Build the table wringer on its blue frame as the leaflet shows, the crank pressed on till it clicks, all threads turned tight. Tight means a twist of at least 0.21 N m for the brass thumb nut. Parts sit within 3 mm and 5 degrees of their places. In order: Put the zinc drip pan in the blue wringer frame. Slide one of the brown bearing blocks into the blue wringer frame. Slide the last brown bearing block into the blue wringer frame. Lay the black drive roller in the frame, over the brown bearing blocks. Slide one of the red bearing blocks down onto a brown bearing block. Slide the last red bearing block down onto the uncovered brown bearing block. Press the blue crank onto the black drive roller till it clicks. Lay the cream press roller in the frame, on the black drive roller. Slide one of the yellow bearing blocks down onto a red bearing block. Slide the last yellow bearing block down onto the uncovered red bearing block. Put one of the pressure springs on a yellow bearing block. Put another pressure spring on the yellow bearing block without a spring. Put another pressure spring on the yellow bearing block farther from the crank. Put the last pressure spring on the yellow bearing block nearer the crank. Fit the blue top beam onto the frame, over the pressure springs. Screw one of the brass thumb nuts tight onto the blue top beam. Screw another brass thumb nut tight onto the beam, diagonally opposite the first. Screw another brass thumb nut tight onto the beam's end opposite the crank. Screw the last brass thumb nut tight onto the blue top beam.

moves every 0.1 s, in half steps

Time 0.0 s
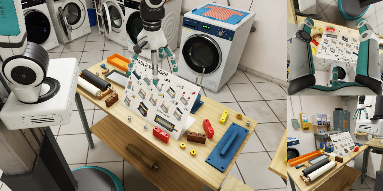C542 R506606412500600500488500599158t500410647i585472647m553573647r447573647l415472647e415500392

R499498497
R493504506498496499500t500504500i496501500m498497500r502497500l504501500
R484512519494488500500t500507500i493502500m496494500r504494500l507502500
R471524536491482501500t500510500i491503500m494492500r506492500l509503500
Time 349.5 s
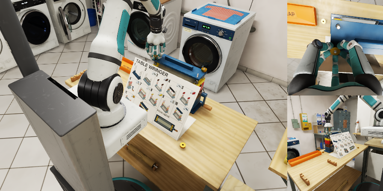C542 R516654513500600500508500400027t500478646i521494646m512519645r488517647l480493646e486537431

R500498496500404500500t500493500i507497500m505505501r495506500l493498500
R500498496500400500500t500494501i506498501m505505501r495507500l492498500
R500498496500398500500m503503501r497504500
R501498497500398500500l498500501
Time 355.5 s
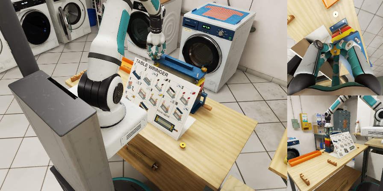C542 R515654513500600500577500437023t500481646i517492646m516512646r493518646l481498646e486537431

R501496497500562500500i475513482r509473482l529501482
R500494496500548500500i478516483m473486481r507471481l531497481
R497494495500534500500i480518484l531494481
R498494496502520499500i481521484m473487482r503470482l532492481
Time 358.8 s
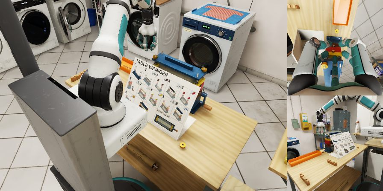C542 R504655536500600499600500505041t500472647i527491646m517523646r483523646l472492646e482550445

R482612536503430501500
R488614530502430499500
R494616523502428499500
R500614509501426502500
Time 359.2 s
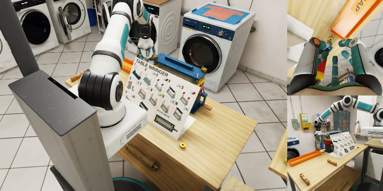C542 R502680543500600499583500555041t500472647i527491646m517523646r483523646l472492646e482568455

R508608494501426502500
R519590479502438499500
R524566468502450499500
R521540467502466499500
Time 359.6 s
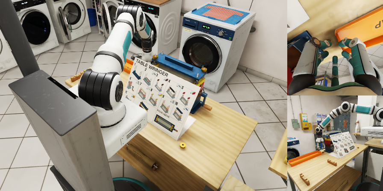C542 R505701540500600500549500587041t500472647i527491646m517523646r483523646l472492646e485579459

R518524473502480499500
R510508484500490500500
R504500494
hold
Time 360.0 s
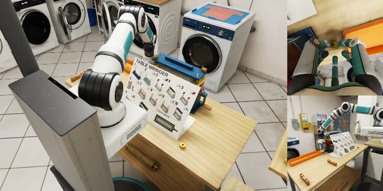C542 R507704537500600500540500592041t500472647i527491646m517523646r483523646l472492646e487579458

hold
R504508494t500502500r501499500l501499500
R506520490t500501500l500499500
R505532488501500502500t500506497i492502497m495494497r505493497l508502497
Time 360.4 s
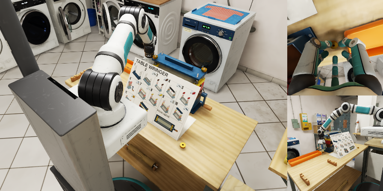C542 R508707536500600500540500592040t500473647i527491646m517523646r483523646l473491646e487580458

R505538488t500501500i499500500m500500501r501499500l500500501
R504534494t500501500i499500500m499499500r501499500l501500500
R501522497502500499500t500507497i492503496m495493496r505492496l508503496
R500512496t500514493i482506491m489484490r511484490l518506490
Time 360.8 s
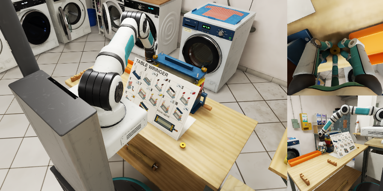C542 R509714535500600500540500592032t500476645i523492645m514520645r486519645l477492645e488585459

Rt500498501i502500501m501501501r499502501l499500501
Rt500494503i506498504m504505504r496506504l494498504
Rt500493503i507498504m505506504r495507504l492498504
Rt500497501i504499502m503503502r497503502l496499502
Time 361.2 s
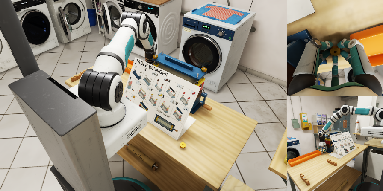C542 R509715535500600500540500592036t500474647i524492646m515521646r485521647l476492646e488585459

Rt500502500i499500500m500499500r501499500l501500500
Rt500506500i495502500m497496500r504495500l505502500
hold
Rt500505500i495502500m497496500r504495500l505502500
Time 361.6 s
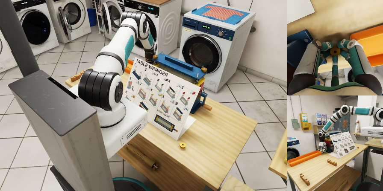C542 R509715535500600500540500592030t500478647i522493647m514519647r487518647l478493647e488585459

Rt500506500i494502500m496495500r504495500l505502500
Rt500501500i494502500m499499500r501498499l505501500
Rt500505497i494502497m496495497r504494496l505501497
Rt500513493i484505490m490485490r511484489l516505490
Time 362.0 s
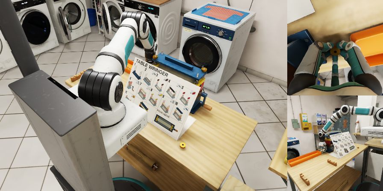C542 R509714535500600500540500592026t500479647i519494648m513518648r488517648l481494647e488585459

Rt500520488i474508482m484477482r517476482l525508483
Rt500522487i471509479m483475480r519474479l527509481
R501494497r518475480l526510482
R501480497r517476480l525511482
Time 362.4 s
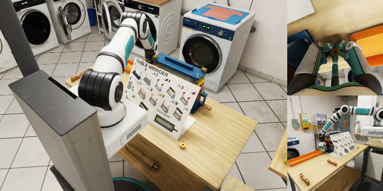C542 R509715535500600500540500592023t500481646i519495647m511517646r489515646l483493646e488585459

R500462500500498500500
R499440507500492500500m485475481
R498422514500482500500
R498410537500460500500
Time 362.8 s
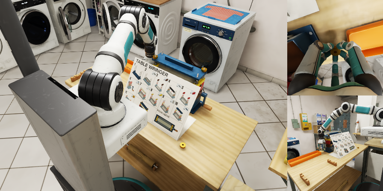C542 R509705536500600500536500593023t500481646i518495647m511517646r489515646l483494646e487578458

R499404556500440500500
R504396556500426500500
R509388545500420500500
R515390521500426500500
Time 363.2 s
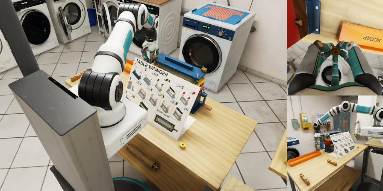C542 R509681549500600500482500598023t500481646i518495647m511517646r489515646l483494646e486577458

R521400501500436500500
R521420487500452500500m486474481l525512482
R517440485500466500500
R512458487500478500500
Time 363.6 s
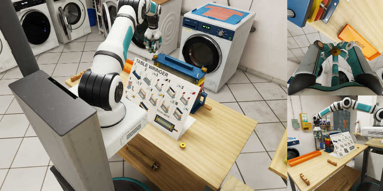C542 R513663548500600500446500584023t500481646i519494647m512516646r490516646l483494646e487568454

R509470487500484500500
R512466483500482500500
R516450479500472500500
R523434466500458500500
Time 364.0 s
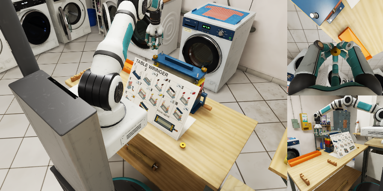C542 R516657546499600500436500577023t500481646i519494647m512516646r490516646l483494646e488563451

R530426454500446500500
R532438444500440500500
R531458437499438498500
R529486437499438498500
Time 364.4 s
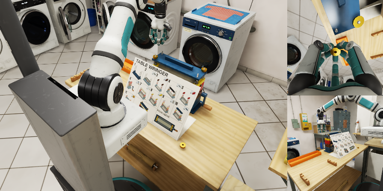C542 R523643534500600500408500539023t500481646i519494647m512516646r490516646l483494646e489550442

R524506441500444500500m486474481r516475481l524512482
R517520458500462500500
R509522478500480500500
R502514490
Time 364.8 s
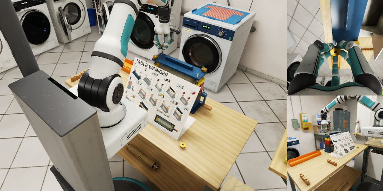C542 R527646526500600500400500510023t500481646i519494647m512516646r490516646l483495646e491545438

hold
hold
hold
R501502497
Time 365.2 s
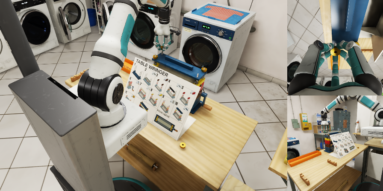C542 R527647525500600500400500510023t500481646i519494647m512516646r490516646l483495646e491545438

R501508497
R501508497
R500506496
R500510496
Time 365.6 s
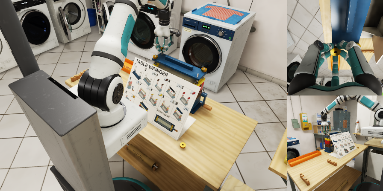C542 R527649525500600500400500510023t500481646i519494647m512516646r490516646l483495646e491546438

R500516496i471509478r515475481l524512483
R501520497
R499518498
R498510496
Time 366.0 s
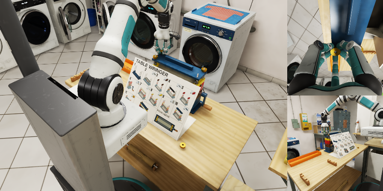C542 R527654525500600500400500510023t500481646i519494646m512516646r490516646l483495646e491547439

hold
R501500497
hold
R501500497500502500500
R501500497500516500500
R501500497500532500500
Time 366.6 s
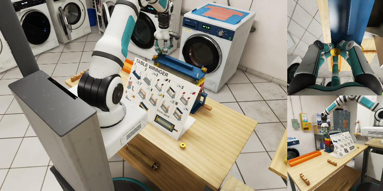C542 R527654525500600500401500515023t500481646i519494646m512516646r490516646l483495646e492547440

R501500497500554500500
R501500497502576499500
R501500497502592499500
R501500497500600500500t501521487i471510479m486474481r513474482l524510483
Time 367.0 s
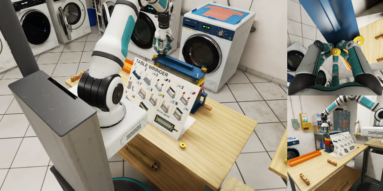C542 R527654525500600500422500562023t500481646i519494646m512516646r490516646l483495646e491547439

R501500497501604502500
R500500496500604500500
R500500496500604500500
R500500496500604500500
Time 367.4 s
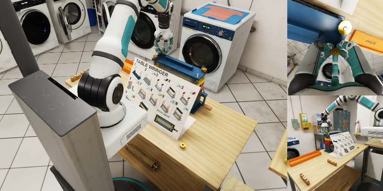C542 R527654525500600500487500599023t500481646i519494646m512516646r490515646l483494646e492547439

R500500496502604499500
R500500496502604499500
R500500496500604500500
R501500497500604500500
